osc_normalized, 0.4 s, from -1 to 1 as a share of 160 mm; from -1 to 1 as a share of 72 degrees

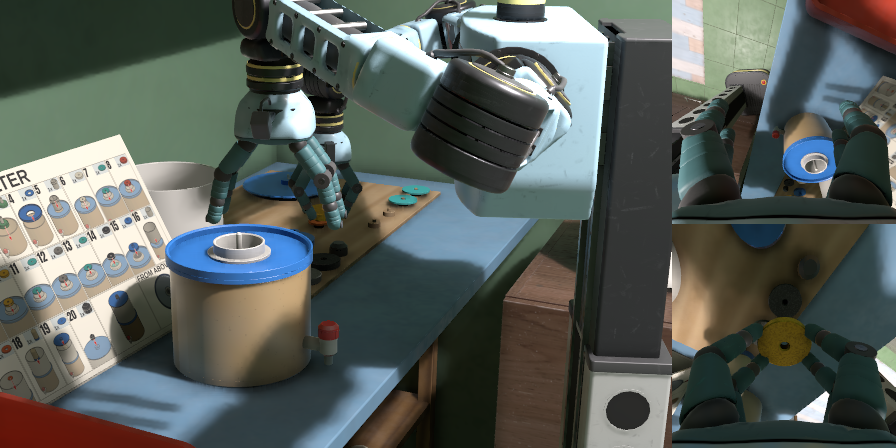R 327 -293 120, 0 -1 -100, -97 -26 0, 40, tips 19 -28 130, 19 28 130, -19 28 131, -19 -25 131. L 329 284 297, 0 0 -100, 100 -5 0, 112, tips 18 66 131, 19 -66 131, -19 -66 131, -19 66 131. Base. Camera 182 1366 640, 7 -95 -31, -100 -8 1

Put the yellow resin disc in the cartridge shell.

[0.141, 0.531, 0.208, 0.000, 0.000, 0.000, 0.54, 0.000, 0.000, 0.000, 0.000, 0.000, 0.000, 0.000, 0.000, 0.000, 0.000, 0.000, 0.000, -0.001, 0.002, 0.000, 0.000, 0.000, 0.000, -1.00, 0.000, 0.000, 0.000, 0.000, 0.000, 0.000, 0.000, 0.000, 0.000, 0.000, 0.000, 0.000, 0.000, 0.000, 0.000]
